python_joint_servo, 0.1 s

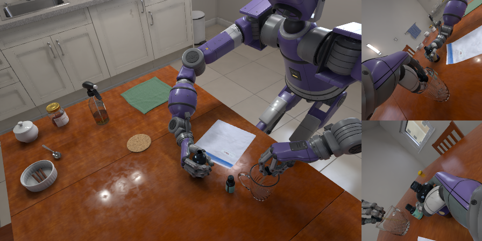R joints 109 17 -110 60 -142 -36 -53, 609 123 824, -34 94 -10, 94 35 4, 0, tips 18 36 120, 22 54 123, 3 46 122, -12 54 120. L joints 133 91 -104 122 97 -28 -24, 500 275 874, 35 -11 -93, -64 69 -33, 16, tips 15 -35 124, 23 -68 125, 6 -63 126, -10 -43 56. Torso joints 288. Camera 910 519 1487, -36 -65 -67, -83 55 -9
right.servo_j([1.906, 0.298, -1.911, 1.046, -2.481, -0.629, -0.921])
right.gripper.move(0.000)
right.move_thumb(0.018, 0.036, 0.120)
right.move_index(0.022, 0.054, 0.123)
right.move_middle(0.003, 0.046, 0.122)
right.move_ring(-0.012, 0.054, 0.120)
left.servo_j([2.323, 1.583, -1.819, 2.130, 1.686, -0.492, -0.415])
left.gripper.move(0.016)
left.move_thumb(0.015, -0.035, 0.124)
left.move_index(0.023, -0.068, 0.125)
left.move_middle(0.006, -0.063, 0.126)
left.move_ring(-0.010, -0.043, 0.056)
torso.move(0.288)

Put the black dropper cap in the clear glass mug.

right.servo_j([1.908, 0.299, -1.912, 1.049, -2.481, -0.627, -0.921])
right.move_thumb(0.022, 0.070, 0.103)
right.move_index(0.019, 0.033, 0.113)
right.move_middle(0.004, 0.040, 0.119)
right.move_ring(-0.012, 0.053, 0.119)
left.servo_j([2.312, 1.577, -1.826, 2.123, 1.683, -0.477, -0.421])
left.gripper.move(0.001)
left.move_thumb(0.014, -0.045, 0.121)
left.move_index(0.022, -0.062, 0.124)
left.move_middle(0.007, -0.059, 0.124)
left.move_ring(-0.010, -0.043, 0.055)
